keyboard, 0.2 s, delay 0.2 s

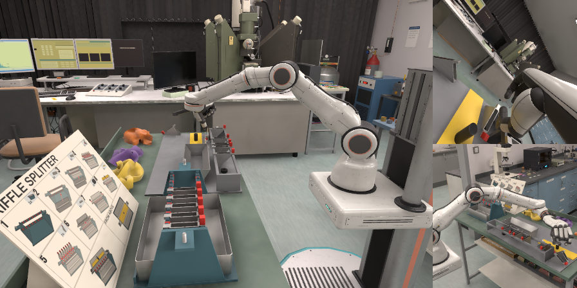R -56 419 1466, 26 86 44, -5 -45 89, 12, tips 24 43 154, 25 91 157, 9 62 105, -14 57 94, -30 55 84. Base. Camera 509, 0 35 94, 100 -1 0

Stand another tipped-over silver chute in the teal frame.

> x1
